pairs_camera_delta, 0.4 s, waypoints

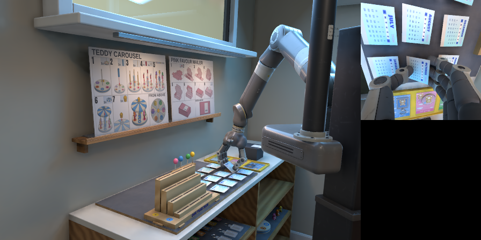R 249 223 1532, -18 95 24, -81 -28 51, 32, tips 0 -31 175, 30 24 178, 0 24 178, -30 24 178. Base. Camera 478, 3 -99 -14

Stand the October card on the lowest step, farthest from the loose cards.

position x=+6 y=+0 z=-4 rotation rx=+0.4 ry=-0.1 rz=+0.9 grip=-15 thumb thumb_x=+0 thumb_y=+8 thumb_z=+0 index index_x=+0 index_y=-6 index_z=+0 middle middle_x=+0 middle_y=-6 middle_z=+0 ring ring_x=+0 ring_y=-6 ring_z=+0
